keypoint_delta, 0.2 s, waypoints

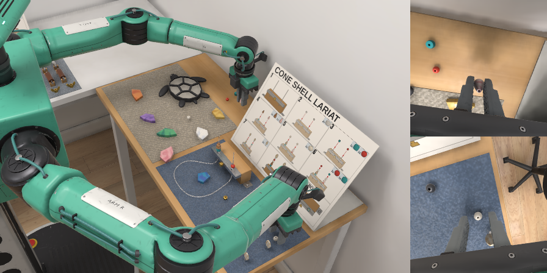R 201 995 645, 0 100 -1, 43 0 -90, 32. L 137 972 1178, 1 100 0, 51 0 -86, 15. Base. Camera 1025, 1 70 72, 100 -1 0

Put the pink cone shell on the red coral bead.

R500500500 L481460478491500512506500487 B500500500
